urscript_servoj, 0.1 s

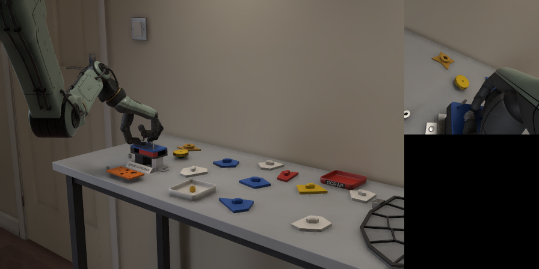R joints -39 25 79 -38 -87 64, 638 293 69, 6 -4 -100, 87 -48 7, 8, tips 22 37 129, 24 76 130, 8 52 89, -13 48 79. Torso joints 680. Camera -401 -961 499, 70 68 -24, 69 -72 -1
servoj([-0.6788, 0.4425, 1.3703, -0.6592, -1.5111, 1.1181])
rq_move(237)
set_thumb([0.022, 0.037, 0.129])
set_index([0.024, 0.076, 0.130])
set_middle([0.008, 0.052, 0.089])
set_ring([-0.013, 0.048, 0.079])
set_torso([0.680])

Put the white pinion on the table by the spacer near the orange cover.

servoj([-0.6783, 0.4399, 1.3602, -0.6594, -1.4990, 1.1263])
set_thumb([0.022, 0.036, 0.129])
set_index([0.023, 0.076, 0.130])
